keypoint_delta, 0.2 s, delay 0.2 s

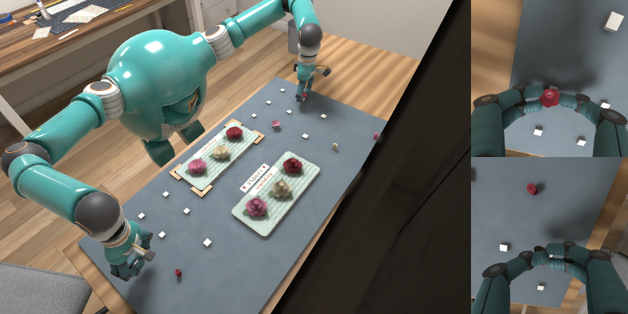R -277 661 244, -2 100 -1, -41 -1 -91, 0, tips 0 -9 130, 12 4 130, -12 4 130. L 201 690 858, 1 100 1, -44 1 -90, 21, tips 0 21 130, 12 -16 131, -12 -17 131. Base. Camera 715, -6 77 64, 100 7 0

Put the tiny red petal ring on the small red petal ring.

R513506477499497523510501520t500501499i500499499m500499499 L500500500502500504498500496t500501500i500501499m500501499 B500500500
